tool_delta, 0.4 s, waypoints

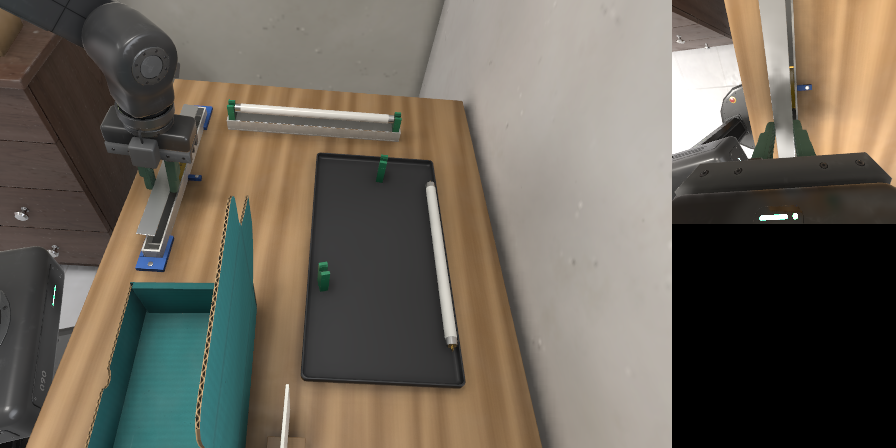R -231 520 453, -10 100 0, 99 10 -2, 25. Camera 567, 6 80 59, 100 -7 0

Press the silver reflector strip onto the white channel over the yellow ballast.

R501508509500500500489
